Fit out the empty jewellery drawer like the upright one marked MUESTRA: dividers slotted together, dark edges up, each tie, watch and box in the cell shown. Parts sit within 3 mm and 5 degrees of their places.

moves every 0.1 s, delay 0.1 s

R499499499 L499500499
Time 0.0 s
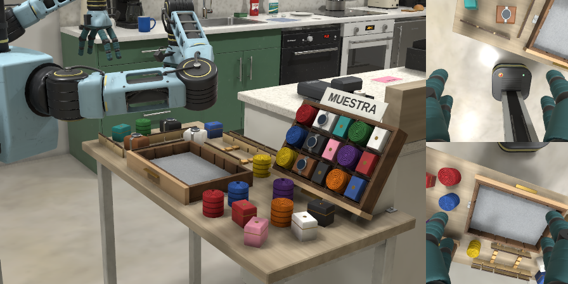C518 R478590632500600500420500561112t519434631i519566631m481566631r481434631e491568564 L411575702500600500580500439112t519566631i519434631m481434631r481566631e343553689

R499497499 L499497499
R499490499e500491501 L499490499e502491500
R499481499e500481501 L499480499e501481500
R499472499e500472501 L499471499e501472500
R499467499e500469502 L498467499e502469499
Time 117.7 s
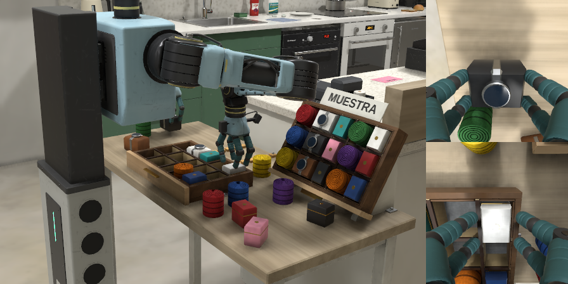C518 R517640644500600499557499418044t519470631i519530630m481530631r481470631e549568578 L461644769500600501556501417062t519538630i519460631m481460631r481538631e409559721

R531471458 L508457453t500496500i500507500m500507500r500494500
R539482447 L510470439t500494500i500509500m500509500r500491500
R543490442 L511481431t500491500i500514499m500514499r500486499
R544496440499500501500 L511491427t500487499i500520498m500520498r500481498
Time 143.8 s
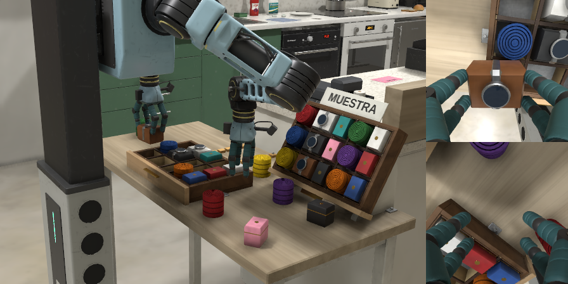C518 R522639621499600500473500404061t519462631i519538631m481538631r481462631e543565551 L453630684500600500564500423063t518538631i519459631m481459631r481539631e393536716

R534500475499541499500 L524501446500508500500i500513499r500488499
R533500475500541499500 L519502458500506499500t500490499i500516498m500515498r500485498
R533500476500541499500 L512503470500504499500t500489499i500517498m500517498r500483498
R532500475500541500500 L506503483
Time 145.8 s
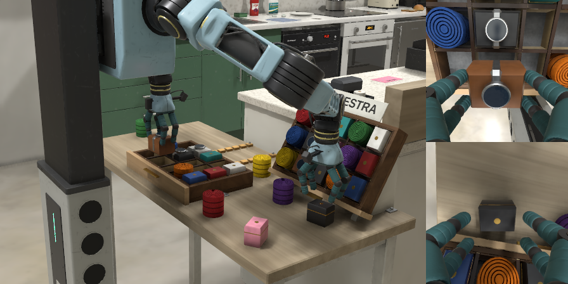C518 R570641586500600500427500569061t519462631i519538631m481538631r481462631e539556523 L462631664500600500557500417063t518539631i519459631m481459631r481539631e419546720

hold
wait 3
R498499501
hold
hold
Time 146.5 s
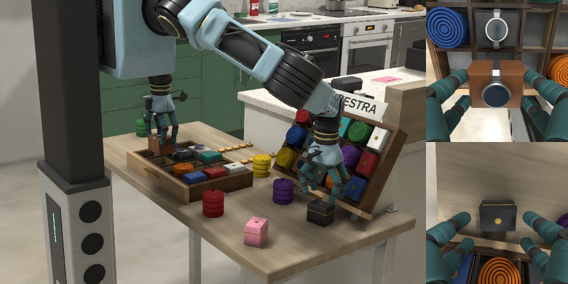C518 R570641586501600500428500569061t519462631i519538631m481538631r481462631e539556523 L462631664500600500556500417063t518539631i519459631m481459631r481539631e419546720

hold
hold
R499504500500500501500t500497500i500503500m500504500r500497500 L499506499500501500500
R498509500 L499513499
R498515500 L499522500
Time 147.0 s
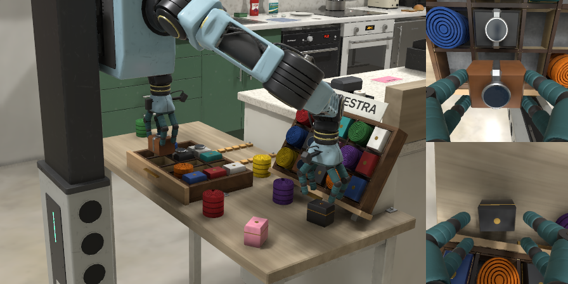C518 R570642586500600500428500569063t519460631i519539631m481539631r481461631e539556523 L462632664500600500556500417063t518539631i519459631m481459631r481539631e419546720

R499519500 L499528500e510511496
R499518499 L499530500e511511496
R499515499 L499528500
L499522500
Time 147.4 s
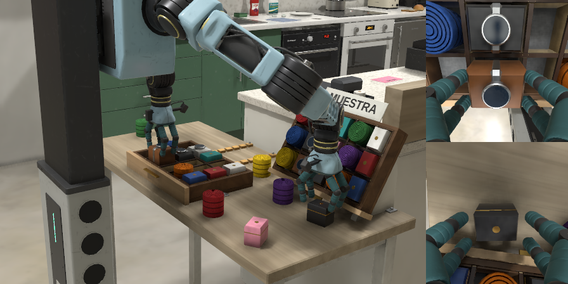C518 R570648586500600500428500569066t519459631i519541631m481542631r481459631e538559525 L462641664500600500556500417063t518539631i519459631m481459631r481539631e422549719

R499504499 L499517500
L498510499
R499500500
hold
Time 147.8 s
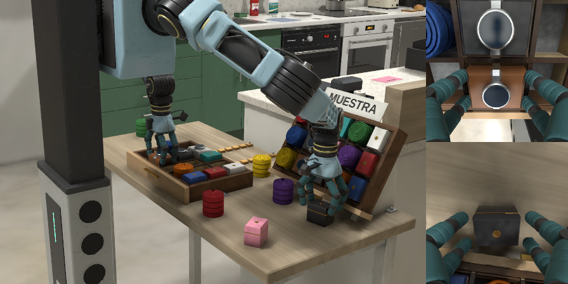C518 R570649586500600500428500569066t519459631i519541631m481542631r481459631e538560525 L462647664500600500556500417063t518539631i519459631m481459631r481539631e424552717

hold
Rt500506500i500495500m500495500r500505500 Lt500494499i500510499m500509499r500490499
Lt500498500i500503500m500503500r500497500
Ri500495500m500495500r500505500 Lt500501500i500499500m500499500r500501500
Rt500505500i500495500m500495500r500505500 Lt500503500i500497500m500497500r500503500
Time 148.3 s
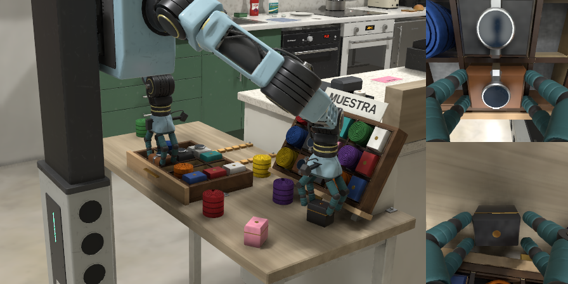C518 R570649586500600500428500569058t519464631i519537631m481538631r481463631e538560525 L462647664500600500556500417065t518539631i519458631m481458631r481540631e424552717

Ri500495500m500495500r500505500 Lt500505500i500496500m500496500r500505500
Rt500505500i500491499m500491499r500509499 Lt500506500i500495500m500495500r500505500
Rt500516497i500474494m500475494r500525494 Lt500504500i500498500m500498500
Rt500526492i500459485m500460486r500539485 Lr500502500
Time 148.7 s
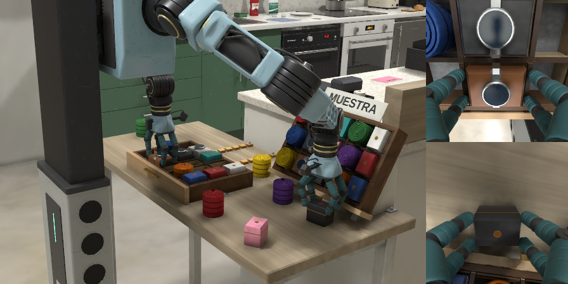C518 R570649586500600500428500569052t519466631i519535631m481534631r481466631e538560525 L462647664500600500556500417075t518545631i519454631m481454631r481544631e424552717

R499498500i500461485m500462486r500538486 L499499500i500501500m500501500
R499490500t500521495i500467489m500468490r500533490 L499491500
R498479501500499500500t500517497i500472492m500473493r500527493 L500479500
R492463504500497500500t500514498i500476494m500477495r500523495 L505462500
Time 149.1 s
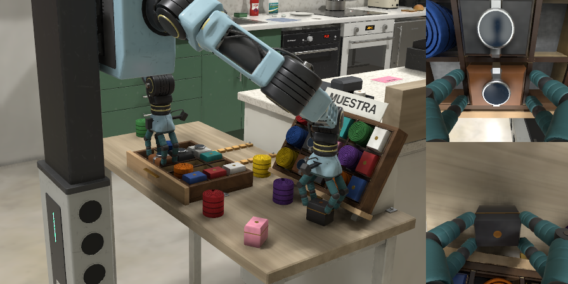C518 R570648586500600500428500569050t519468630i519534631m481533631r481468631e538559525 L462645664500600500556500417075t518546631i519454631m481454631r481545631e423552718

R484452509500494500500t500512498i500479495m500480496r500520496 L512449500500499500500
R469452519500488500500t500512498i500480496m500481496r500519496 L528447501500497500500
R455460528500483501500t500511498i500481496m500482496r500518496 L544452501500495500500
R444473536499478501500e506503513 L561466502500494501500e545489498
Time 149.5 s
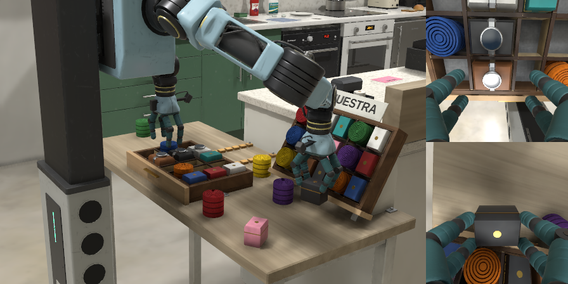C518 R564634590500600500422500563051t519467631i519534631m481533631r481467631e539555522 L467630665500600500557500418075t518546631i519454631m481454631r481545631e422546719

R438485540499476501500e506511522 L571479502500493501500t500499500e555494493
R434493542500474500500e506518530 L577489503500492500500
R433498542500474500500e504523535 L577495502500492499500
R432499542500474500500 L577497502500492499500
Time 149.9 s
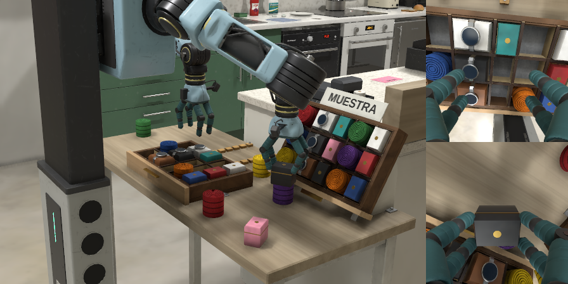C518 R545629603500600500408500540051t519467631i519534631m481533631r481467631e541557527 L490624666499600500564501423075t518545631i519454631m481454631r481545631e438544718

R432499542500474501500 L577498502500492499500
R432499542500474501500 L578499502500492499500
R432499542500473501500 L577500502501492498500
R432499542501473500500 L570501502501492498500
